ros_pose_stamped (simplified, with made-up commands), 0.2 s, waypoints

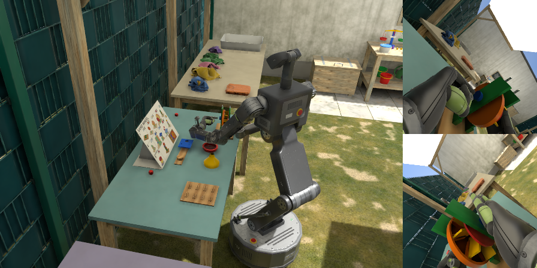R 507 39 125, 94 33 3, 33 -94 -2, 29, tips 55 104 74, 27 143 96, 4 153 102, -17 145 97, -40 123 85. L 532 98 111, -28 -96 4, -96 28 -6, 0, tips 21 -44 80, 18 -48 125, 6 -44 75, -10 -40 67, -22 -38 60. Base. Camera -1195 1392 1282, 71 -48 -52, -55 -84 2
right_pose: {position: {x: 0.5066, y: 0.0394, z: 0.1253}, orientation: {x: -0.687, y: -0.108, z: -0.707, w: 0.127}}
right_gripper: {position: 0.0294}
right_thumb: {thumb_x: 0.0551, thumb_y: 0.1038, thumb_z: 0.0743}
right_index: {index_x: 0.0272, index_y: 0.1433, index_z: 0.0965}
right_middle: {middle_x: 0.0041, middle_y: 0.1532, middle_z: 0.1016}
right_ring: {ring_x: -0.0173, ring_y: 0.1446, ring_z: 0.0970}
right_little: {little_x: -0.0400, little_y: 0.1226, little_z: 0.0850}
left_pose: {position: {x: 0.5319, y: 0.0980, z: 0.1109}, orientation: {x: 0.400, y: -0.565, z: 0.449, w: 0.564}}
left_gripper: {position: 0.0000}
left_thumb: {thumb_x: 0.0211, thumb_y: -0.0443, thumb_z: 0.0802}
left_index: {index_x: 0.0176, index_y: -0.0477, index_z: 0.1245}
left_middle: {middle_x: 0.0064, middle_y: -0.0437, middle_z: 0.0745}
left_ring: {ring_x: -0.0102, ring_y: -0.0403, ring_z: 0.0666}
left_little: {little_x: -0.0222, little_y: -0.0384, little_z: 0.0598}
base: {forward: 0.0000, left: 0.0000, turn_left: 0.000}

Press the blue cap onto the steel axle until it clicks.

right_pose: {position: {x: 0.4921, y: 0.0264, z: 0.1239}, orientation: {x: -0.694, y: -0.107, z: -0.691, w: 0.171}}
right_gripper: {position: 0.0288}
right_thumb: {thumb_x: 0.0540, thumb_y: 0.1049, thumb_z: 0.0743}
right_index: {index_x: 0.0272, index_y: 0.1433, index_z: 0.0964}
right_middle: {middle_x: 0.0045, middle_y: 0.1533, middle_z: 0.1020}
right_little: {little_x: -0.0400, little_y: 0.1224, little_z: 0.0855}
left_pose: {position: {x: 0.5362, y: 0.1025, z: 0.1107}, orientation: {x: 0.400, y: -0.566, z: 0.449, w: 0.564}}
left_thumb: {thumb_x: 0.0212, thumb_y: -0.0441, thumb_z: 0.0805}
left_index: {index_x: 0.0167, index_y: -0.0473, index_z: 0.1244}
left_middle: {middle_x: 0.0062, middle_y: -0.0435, middle_z: 0.0752}
left_ring: {ring_x: -0.0103, ring_y: -0.0403, ring_z: 0.0667}
left_little: {little_x: -0.0225, little_y: -0.0383, little_z: 0.0605}
base: {forward: 0.0001, left: 0.0000, turn_left: 0.000}
